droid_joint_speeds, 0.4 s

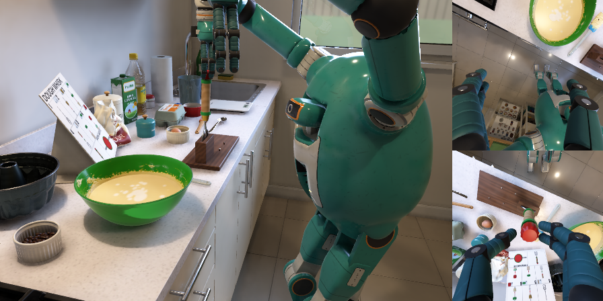R joints 125 63 -81 98 122 -99 -29, 410 -146 300, 1 0 -100, -3 100 0, 35, tips 0 -27 145, 12 25 146, -12 26 147. L joints 135 72 -89 79 122 -114 129, 424 279 400, 0 1 -100, 0 -100 -1, 126, tips 0 75 145, 12 -74 147, -12 -74 147. Torso joints 482. Base. Camera 522 978 497, -15 -92 -37, -99 15 2

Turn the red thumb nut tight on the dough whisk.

[-0.21, -0.04, 0.33, -0.01, -0.12, -0.17, -2.02, 0.72, 0.000, 0.000, 0.000, 0.000, 0.000, 0.000, 0.000, 0.000, 0.000, 0.02, 0.01, 0.01, 0.00, 0.00, -0.01, 0.01, 0.00, 0.000, 0.000, 0.000, 0.000, 0.000, 0.000, 0.000, 0.000, 0.000, -0.003, 0.000, 0.000, 0.000]
